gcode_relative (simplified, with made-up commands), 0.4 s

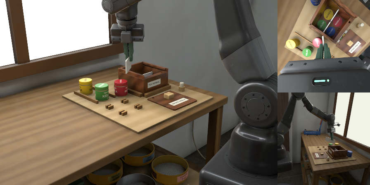R 577 -108 158, 10 -19 -98, -87 -49 0, 3. Base. Camera -143 815 474, 55 -75 -36, -81 -59 -1

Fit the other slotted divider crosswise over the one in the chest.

G91 G1 X20.2 Y-64.8 Z1.3 A-1.5 B-2.3 C32.4 S0.1
